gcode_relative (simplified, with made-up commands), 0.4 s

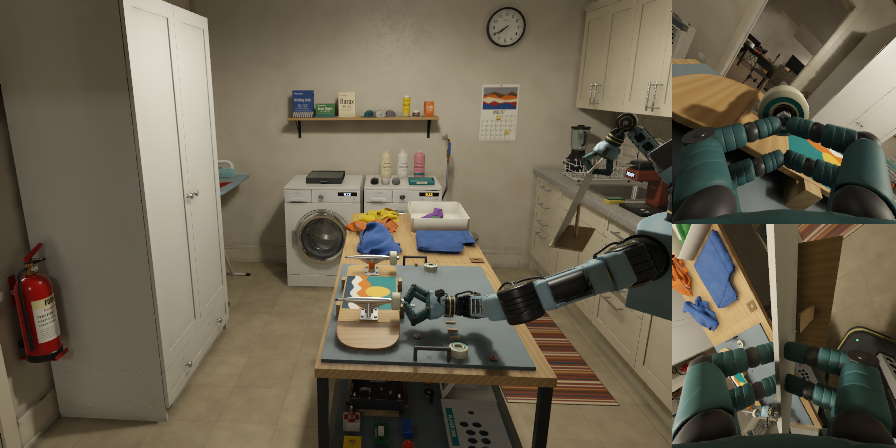R 483 -419 410, 42 13 -90, -86 -27 -44, 0, tips 19 -7 107, 19 5 107, -19 6 107, -19 -7 108. L 613 458 92, 70 71 0, 56 -55 62, 3, tips 19 9 109, 19 -10 109, -19 -6 107, -19 6 107. Base. Camera -370 1493 738, 75 -60 -26, -63 -78 -1

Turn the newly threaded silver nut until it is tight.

T1 G91 G1 X0.0 Y0.8 Z0.3
T2 G91 G1 X4.2 Y-3.5 Z10.6 A-29.3 B-26.9 C7.3 S22.1
T2 M100 (thumb) 0.0 8.9 -0.3
T2 M100 (index) 0.0 -7.6 -0.1
T2 M100 (middle) 0.0 -9.6 0.7
T2 M100 (ring) 0.0 10.7 1.5
